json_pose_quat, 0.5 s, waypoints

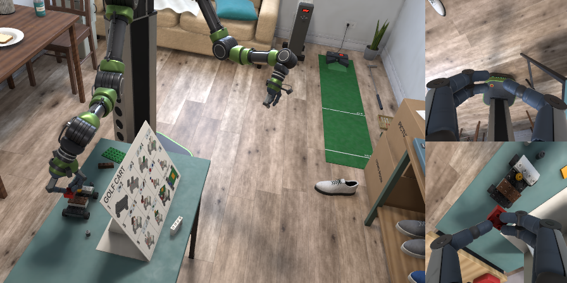R 426 -792 151, 2 -3 -100, 19 98 -3, 11, tips 0 -14 129, 12 14 130, -12 14 130. L 656 150 162, 0 0 -100, 5 -100 0, 20, tips 0 19 129, 12 -18 131, -12 -18 131. Base. Camera 1263 -1220 1142, -42 64 -64, 78 62 10
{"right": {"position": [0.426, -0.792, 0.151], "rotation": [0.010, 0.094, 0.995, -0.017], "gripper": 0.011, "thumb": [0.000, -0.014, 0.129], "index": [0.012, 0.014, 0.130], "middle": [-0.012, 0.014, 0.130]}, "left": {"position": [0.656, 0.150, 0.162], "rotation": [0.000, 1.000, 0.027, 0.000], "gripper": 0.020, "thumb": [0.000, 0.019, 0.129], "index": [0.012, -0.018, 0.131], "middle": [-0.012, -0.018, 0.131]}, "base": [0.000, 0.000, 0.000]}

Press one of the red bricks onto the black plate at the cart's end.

{"right": {"position": [0.421, -0.783, 0.087], "rotation": [0.001, 0.107, 0.994, -0.004], "gripper": 0.000, "thumb": [0.000, -0.009, 0.126], "index": [0.012, 0.010, 0.128], "middle": [-0.012, 0.010, 0.128]}, "left": {"gripper": 0.021}}
